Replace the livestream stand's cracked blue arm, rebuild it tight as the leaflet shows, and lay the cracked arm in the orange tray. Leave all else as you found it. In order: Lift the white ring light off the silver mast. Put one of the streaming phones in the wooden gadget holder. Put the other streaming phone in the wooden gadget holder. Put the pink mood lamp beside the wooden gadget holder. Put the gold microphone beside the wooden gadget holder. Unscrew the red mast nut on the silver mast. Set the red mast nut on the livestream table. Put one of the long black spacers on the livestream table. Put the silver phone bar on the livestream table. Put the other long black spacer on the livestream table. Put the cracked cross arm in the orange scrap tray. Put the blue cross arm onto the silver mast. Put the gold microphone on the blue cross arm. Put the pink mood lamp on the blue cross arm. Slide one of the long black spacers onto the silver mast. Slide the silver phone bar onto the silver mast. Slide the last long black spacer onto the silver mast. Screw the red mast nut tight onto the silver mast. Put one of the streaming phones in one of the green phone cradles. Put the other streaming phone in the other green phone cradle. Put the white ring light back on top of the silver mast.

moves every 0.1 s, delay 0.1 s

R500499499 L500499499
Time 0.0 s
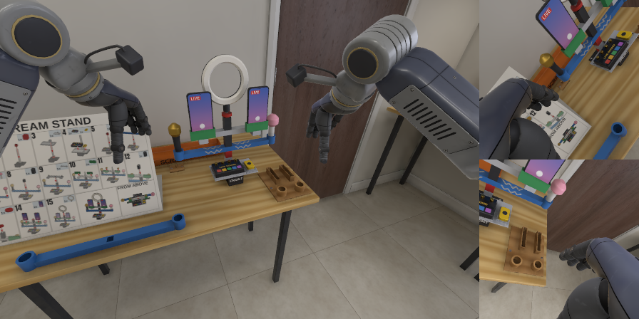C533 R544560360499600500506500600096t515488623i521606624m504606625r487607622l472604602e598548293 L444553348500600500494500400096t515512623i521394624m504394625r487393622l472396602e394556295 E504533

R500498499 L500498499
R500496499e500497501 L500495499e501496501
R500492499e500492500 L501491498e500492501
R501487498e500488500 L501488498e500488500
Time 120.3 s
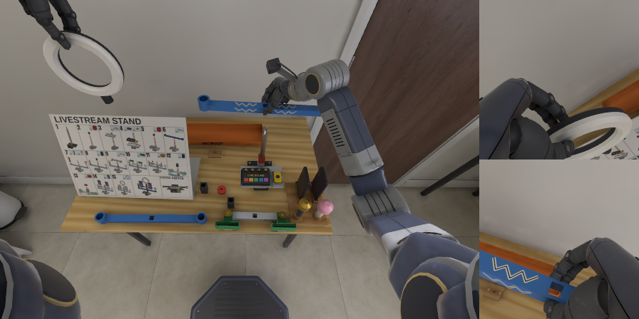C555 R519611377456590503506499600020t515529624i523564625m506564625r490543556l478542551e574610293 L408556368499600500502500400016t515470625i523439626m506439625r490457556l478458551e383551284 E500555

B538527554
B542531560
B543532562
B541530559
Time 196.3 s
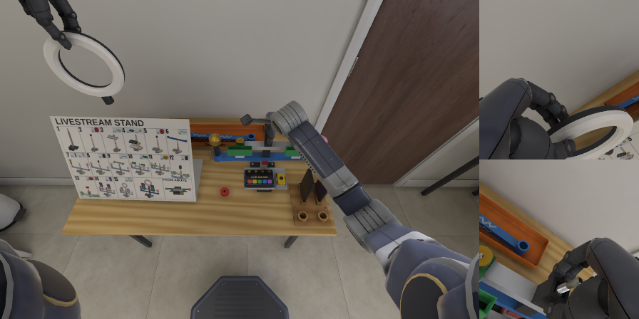C555 R525643373498600503504498600020t515528624i524564626m506564625r490542556l478542551e572616286 L408557367500600500502500400016t517470625i525439626m507439625r490457556l478458551e383551282 E500555

R501496498t500498500i500503500m500503500
R501488498t500497500i500504500m500504500
R501477498t500493500i500509500m500507500r500499502l500499501
R501466495t500486500i500515499m500514500l501498505
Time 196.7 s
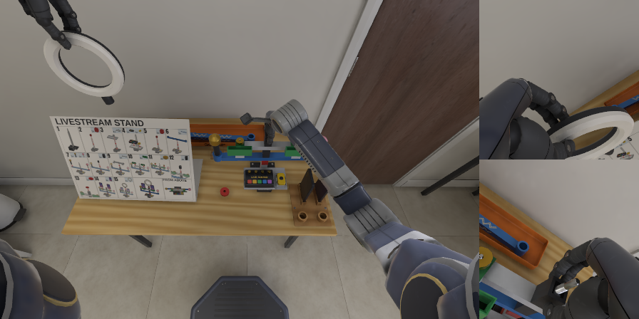C555 R525640373498600502504498600027t515525625i524567626m506568626r490542556l478542551e572616287 L408557367500600500502500400016t516470625i525439626m507439626r490457556l478458551e383551282 E500555

R500458490i500513499r500499506l500499503
R499454483500499500500r500499504l501498503
R498453478l501498503e504485515
R493455474499498500500m500501500r500500502
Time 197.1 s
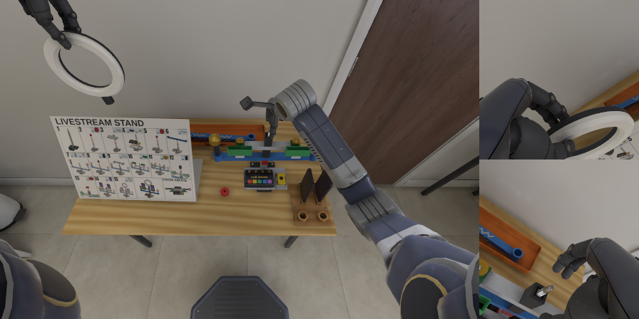C555 R524623369498600503503497600054t515512625i524582625m506581626r490541561l478540555e572612292 L408557367500600500502500400016t516470625i525439626m507439626r490457556l478458551e383551282 E500555

R487460471499496500500r500500502l500500502
R476469469499493499500r500500502l500500502
R466480468499490499500r500500502
R460490469499489499500r500500502
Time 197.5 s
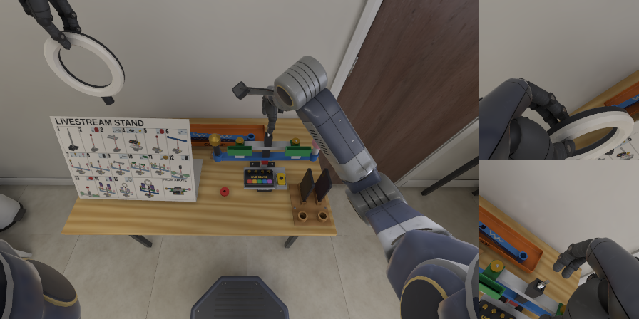C555 R518606357498600502497498600056t515511624i524583625m506582626r490540564l479539558e571606298 L408556367500600500502500400016t516470625i525439626m507439626r490457556l478458551e383551283 E500555

R457497470499488499500l500501501e481495509
R456502471499488500500e481496507
R458508473499488500500
R464520478499490500500
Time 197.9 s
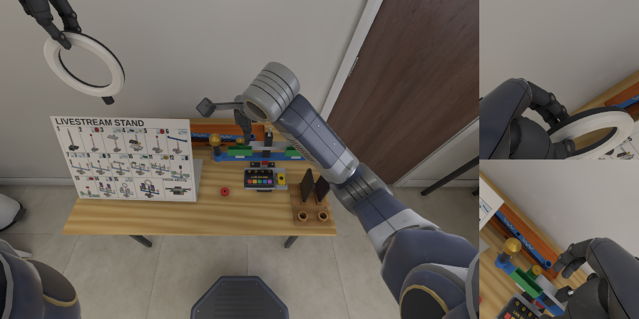C555 R499605344499600501479499598056t515511624i524583625m506582626r490540566l479539560e563604302 L408557367500600500502500400016t516470625i525439626m507439626r490457556l478458551e384551283 E500555

R471533484499492500500
R482542492500494500500
R492548500
R498550504e510520477
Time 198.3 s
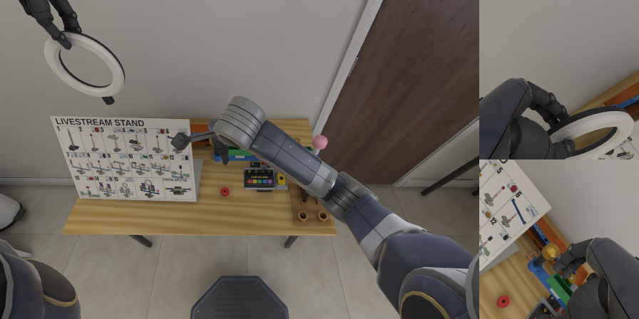C555 R486618337500600500467500594056t515511625i524583625m506582626r490540566l479539560e559610298 L408557367500600500502500400016t516470625i525439626m507439626r490457556l478458551e384551283 E500555

R501551505e510517478
R501551506
R500550506
R500550506
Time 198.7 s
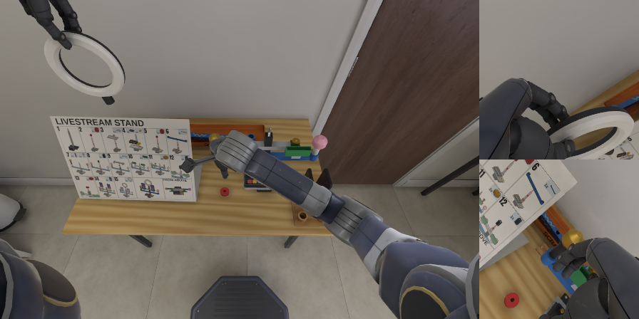C555 R485640340500600500466500594056t515511625i524583625m506582626r490540566l479539560e562618288 L408557367500600500502500400016t516470625i525439626m507439626r490457556l478458551e383551283 E500555

R501550505500499500500
R501550505e501507488
R501550507e499504492
R501550507e497503495
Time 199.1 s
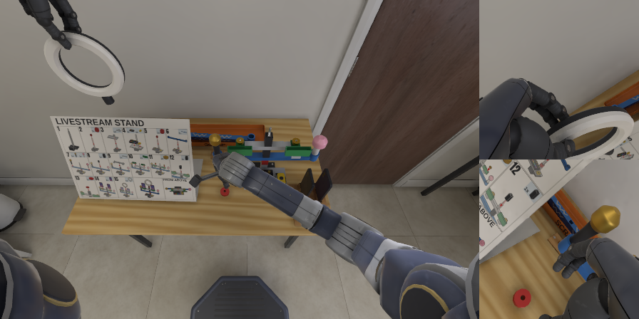C555 R484663343500600499466501594056t515511625i524583625m506582626r490540566l479539560e562623280 L408557367500600500502500400016t516470625i525439626m507439626r490457556l478458551e384551283 E500555

R500549506e495502498
R500545505501500501500e493501501 Lm499511495
R500538504
R501526503
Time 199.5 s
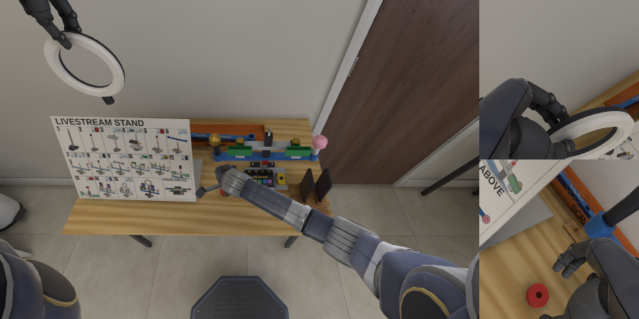C555 R484685346500600499465501594056t515511625i524583625m506582626r490540566l479539560e560624279 L408557367500600500502500400016t516470625i525439626m507439625r490457556l478458551e384551283 E500555

R501515502
R501506501
hold
hold
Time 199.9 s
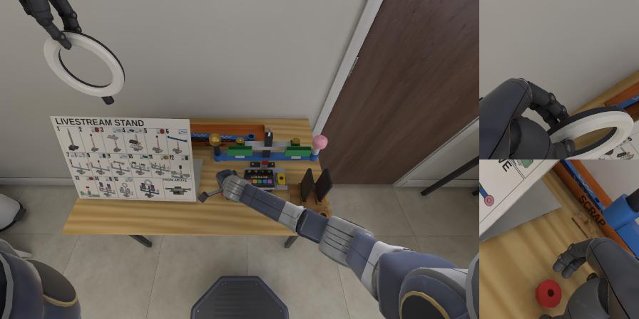C555 R484693347500600500465500594056t515511625i524583625m506582626r490540566l479539560e558624280 L408557367500600500502500400016t516470625i525440626m506439625r490457556l478458551e384551283 E500555

hold
R501504499t500505500i500495500m500495500
R501509500
R501510500t500505500i500495500m500495500
R501508500t500504500i500495500m500494500
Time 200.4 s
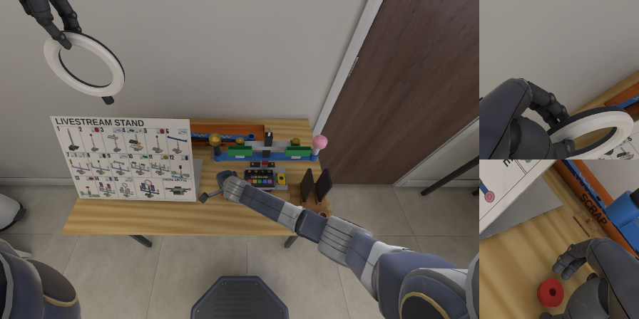C555 R484695347500600500465500594049t515515625i524579625m506578626r490540566l479539560e557623280 L408557367500600500502500400016t516470625i525440626m506439625r490457556l478458551e384551283 E500555

R501504499t500504500i500495500m500494500
R501501499t500504500i500495500m500494500
Rt500505500i500495500m500494500
Rt500505500i500495500m500494500
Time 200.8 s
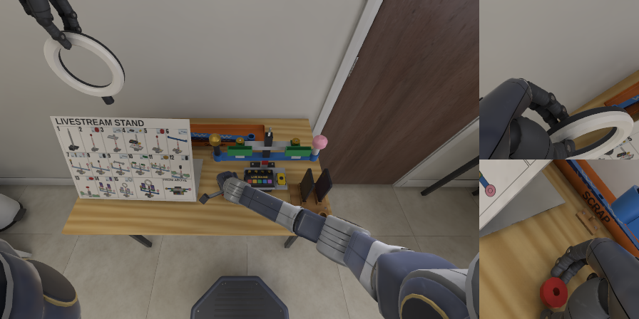C555 R484697348500600500466500594039t515518625i524573625m506572626r490540566l479539560e556623280 L408557367500600500502500400016t516470625i525440626m506439625r490457556l478458551e384551283 E500555

Rt500506500i500495500m500494500
Rt500507500i500495500m500494500
Rt500502499i500495500m500499499
Rt500504499i500499500m500498499
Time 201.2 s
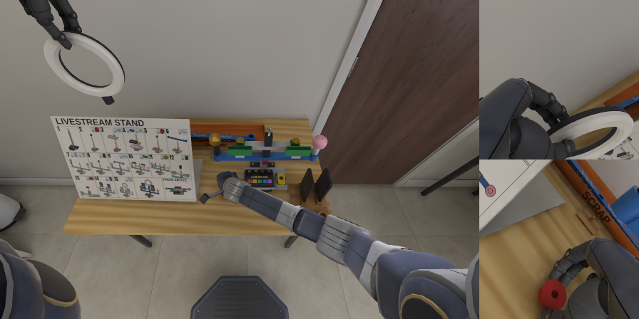C555 R484697348500600500465500594032t515519625i524567625m506566626r490540566l479539560e556623281 L408557367500600500502500400016t516470625i525440626m506439625r490457556l478458551e384551283 E500555

Rt501509498i499498499m500496498l500500499
Rt501515498i499496499m500494499r500500497l500500497
R501499498t502518497i499494499m500493498l501500497
R501489499r500500497
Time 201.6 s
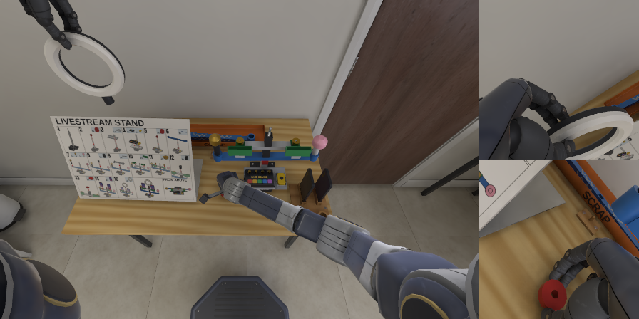C555 R484697348500600500466500594031t515520624i524566625m506565625r490540565l478539558e556623280 L408557367500600500502500400016t516470625i525440626m506439625r490457556l478458551e384551283 E500555

R502477498t501515497i499493498m500492497r500500497l501501498
R507464495500496500500t501513497i499492497l500500498e516501495
R512454490500492500500t501512497r500500497l500500498e522501492
R517449488500490500500t501514497r500500497l500500498e524501490
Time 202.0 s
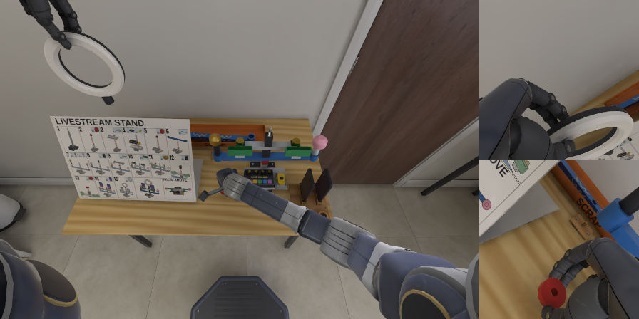C555 R485688347500600500463500593028t515522625i524567626m507565626r491540561l479540555e560624278 L408557367500600500502500400016t516470625i525440626m506439625r490457556l478458551e384551283 E500555

R519449486500488500500l500501498e523500491
R519449485500487500500r499501498l500501498e522498494
R519449485499487499500l500501498
R520449486499487499500
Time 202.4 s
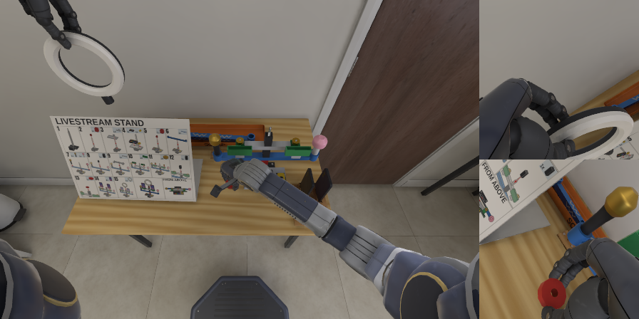C555 R492666342499600501448499586028t515522624i524566625m507564625r490540558l479541553e570624273 L408556367500600500502500400016t516470625i525440626m506439625r490457556l478458551e383551283 E500555

R520449487499487500500r500501499l500501499
R522449492499486500500
R525451500499484499500e524476523 Lt503472490
R527457515499482499500r500501499e524470529
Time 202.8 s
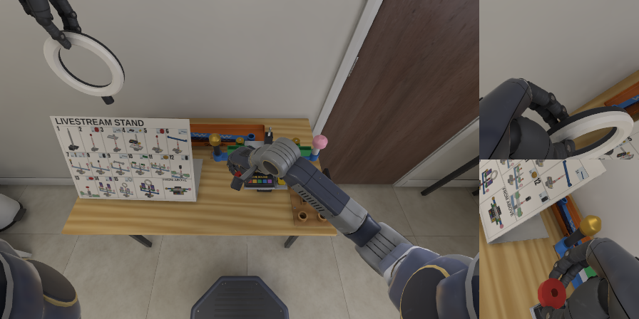C555 R501644337499600501433499574028t515522624i524566625m507564625r490542557l478542551e579621275 L408556367500600500502500400016t516470625i525440626m506439625r490457556l478458551e384551283 E500555

R528464529499482500500e520467531
R527472539499482500500
R526478545500483500500
R525481546500484501500
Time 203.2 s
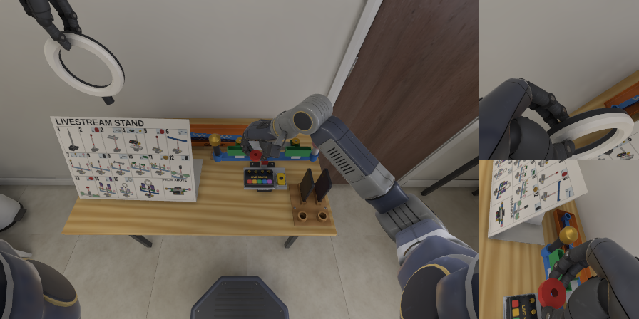C555 R512628348500600500415501553028t515522624i524566625m507564625r490542556l478542551e587607288 L408557367500600500502500400016t515471625i524440626m506439625r490457556l478458551e383551283 E500555

R524484545500484501500
R521490540501486500500
R518499532501489500500
R511507518501493500500
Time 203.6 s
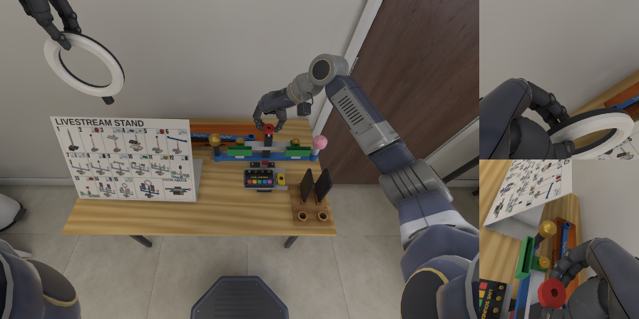C555 R522622368500600500405500532028t515522624i524566625m507564625r490542556l478542551e585595300 L408557367500600500502500400016t515471625i524440626m506439625r490457556l478458551e383551282 E500555

R505511505
R502508499t502513498i499494499m499495498r500501499 Lt504470489m499511494
Rt502511498i499495499
hold
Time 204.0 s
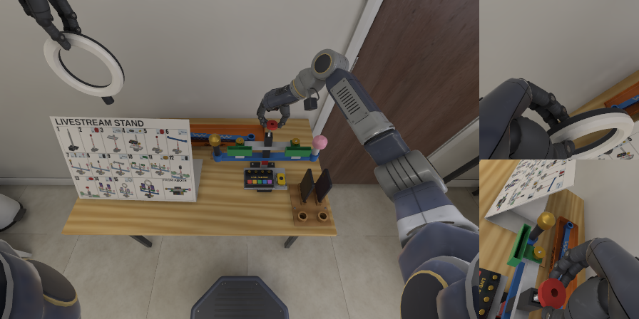C555 R524626373500600500403500526029t515522624i524566625m506564625r490543556l478542551e583593302 L408557367500600500502500400016t515471625i524440626m506439625r490457556l478458551e383551282 E500555

Rt501510498
hold
R500500501
R499500502500500501500
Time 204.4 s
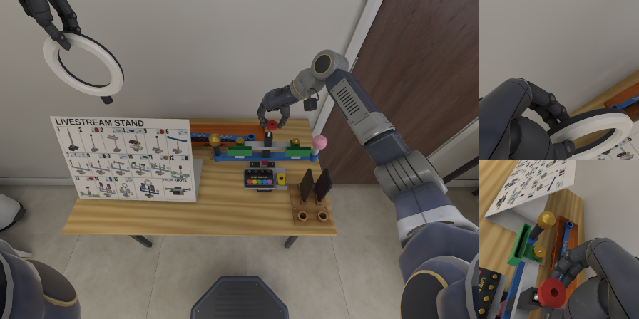C555 R525626373500600500403500526029t515521624i524567625m506564625r490543556l478542551e583593302 L408557367500600500502500400016t515471625i524440626m506440625r490457556l478458551e383551282 E500555

R498499502501500501500
R499499501
R500499500
hold
